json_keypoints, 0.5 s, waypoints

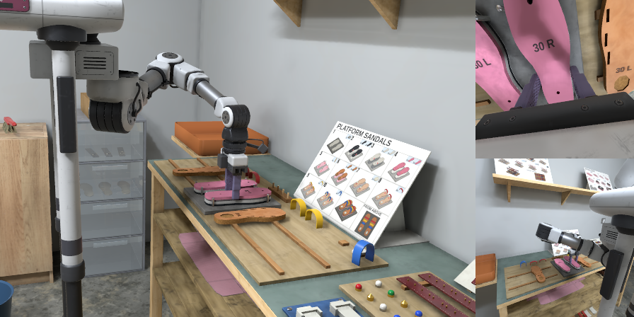R 572 -55 55, 1 1 -100, -4 -100 -1, 53. Base. Camera 50 -1341 508, 37 90 -25, 93 -37 6
{"arm": {"points": [571.2, -56.4, 175.1, 573.8, -18.6, 55.6, 571.2, -91.2, 54.7]}, "base": [0.0, 0.0, 0.000]}

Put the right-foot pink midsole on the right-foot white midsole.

{"arm": {"points": [570.8, -56.5, 171.1, 573.6, -12.7, 51.7, 570.6, -97.3, 50.6]}, "base": [-0.2, 0.1, 0.000]}
